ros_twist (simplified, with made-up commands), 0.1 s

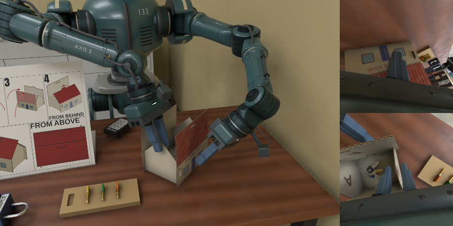R 547 9 107, 29 23 -93, 63 -78 1, 20. L 575 106 57, -17 -62 -77, 58 -69 43, 0. Base. Camera 1077 -114 482, -85 24 -47, 27 96 -2

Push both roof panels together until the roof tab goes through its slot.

right_twist: {linear: {x: -0.053, y: -0.027, z: 0.207}, angular: {x: 0.19, y: 0.13, z: 0.02}}
right_gripper: {position: 0.020}
left_twist: {linear: {x: 0.000, y: 0.000, z: 0.000}, angular: {x: 0.00, y: 0.00, z: 0.00}}
left_gripper: {position: 0.000}
cmd_vel: {linear: {x: 0.000, y: 0.000}, angular: {z: 0.00}}
